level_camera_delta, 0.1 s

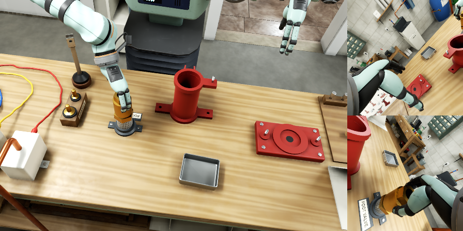R -105 662 526, 0 100 0, 44 0 -90, 47, tips 12 10 105, 18 69 105, 3 68 106. L 327 493 628, 0 100 0, 14 0 99, 81, tips 13 10 103, 18 -89 104, 3 -89 105. Base. Camera 803, 5 81 59, 100 -7 0

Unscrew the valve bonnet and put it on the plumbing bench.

R501500500501494499502t500498500i500501500m500500499 L500500500 B500500500
